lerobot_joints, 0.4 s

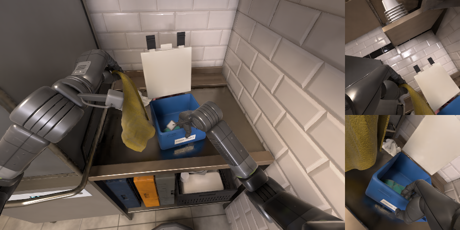R joints 28 16 -30 113 15 -94 24, 464 -100 962, 0 0 -100, 98 21 0, 27, tips 15 25 124, 21 66 126, 4 67 125, -13 68 121, -28 69 109. L joints 53 36 -39 139 10 -84 60, 468 111 1251, 71 -25 -66, -68 -1 -73, 0, tips 15 -41 125, 22 -52 126, 3 -50 126, -12 -47 122, -28 -49 109. Torso joints 382. Base. Head -6 46. Camera 72 -7 1476, 69 -7 -72, -10 -100 0
{"right_j1.pos": 27.7, "right_j2.pos": 15.6, "right_j3.pos": -30.0, "right_j4.pos": 113.5, "right_j5.pos": 15.1, "right_j6.pos": -93.8, "right_j7.pos": 24.4, "right_grip.pos": 28, "right_thumb_x.pos": 15.2, "right_thumb_y.pos": 24.7, "right_thumb_z.pos": 124.3, "right_index_x.pos": 20.8, "right_index_y.pos": 65.7, "right_index_z.pos": 125.8, "right_middle_x.pos": 3.8, "right_middle_y.pos": 67.3, "right_middle_z.pos": 125.3, "right_ring_x.pos": -12.7, "right_ring_y.pos": 68.0, "right_ring_z.pos": 121.5, "right_little_x.pos": -27.9, "right_little_y.pos": 69.2, "right_little_z.pos": 109.1, "left_j1.pos": 52.8, "left_j2.pos": 36.2, "left_j3.pos": -38.6, "left_j4.pos": 139.4, "left_j5.pos": 10.2, "left_j6.pos": -83.9, "left_j7.pos": 59.6, "left_grip.pos": 0, "left_thumb_x.pos": 14.7, "left_thumb_y.pos": -40.8, "left_thumb_z.pos": 125.3, "left_index_x.pos": 22.1, "left_index_y.pos": -52.2, "left_index_z.pos": 126.2, "left_middle_x.pos": 3.2, "left_middle_y.pos": -50.2, "left_middle_z.pos": 125.7, "left_ring_x.pos": -12.4, "left_ring_y.pos": -46.9, "left_ring_z.pos": 122.0, "left_little_x.pos": -28.0, "left_little_y.pos": -48.6, "left_little_z.pos": 109.2, "t1.pos": 382.0, "forward.pos": 0.0, "left.pos": 0.0, "turn_left.pos": 0.0, "pan.pos": -5.6, "tilt.pos": 45.7}

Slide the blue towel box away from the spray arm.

{"right_j1.pos": 27.7, "right_j2.pos": 15.7, "right_j3.pos": -30.0, "right_j4.pos": 113.5, "right_j5.pos": 15.1, "right_j6.pos": -93.7, "right_j7.pos": 24.4, "right_grip.pos": 13, "right_thumb_x.pos": 15.3, "right_thumb_y.pos": 31.0, "right_thumb_z.pos": 124.4, "right_index_x.pos": 20.8, "right_index_y.pos": 54.4, "right_index_z.pos": 125.9, "right_middle_x.pos": 3.8, "right_middle_y.pos": 59.2, "right_middle_z.pos": 125.3, "right_ring_x.pos": -12.6, "right_ring_y.pos": 60.0, "right_ring_z.pos": 121.5, "right_little_x.pos": -28.0, "right_little_y.pos": 61.0, "right_little_z.pos": 109.1, "left_j1.pos": 52.8, "left_j2.pos": 36.2, "left_j3.pos": -38.6, "left_j4.pos": 139.4, "left_j5.pos": 10.2, "left_j6.pos": -83.9, "left_j7.pos": 59.6, "left_grip.pos": 0, "left_thumb_x.pos": 19.5, "left_thumb_y.pos": -80.6, "left_thumb_z.pos": 104.0, "left_index_x.pos": 18.2, "left_index_y.pos": -27.8, "left_index_z.pos": 114.6, "left_middle_x.pos": 4.8, "left_middle_y.pos": -39.5, "left_middle_z.pos": 120.1, "left_ring_x.pos": -12.4, "left_ring_y.pos": -47.5, "left_ring_z.pos": 121.9, "left_little_x.pos": -27.9, "left_little_y.pos": -48.6, "left_little_z.pos": 109.2, "t1.pos": 382.1, "forward.pos": 0.0, "left.pos": 0.0, "turn_left.pos": 0.0, "pan.pos": -5.6, "tilt.pos": 45.8}
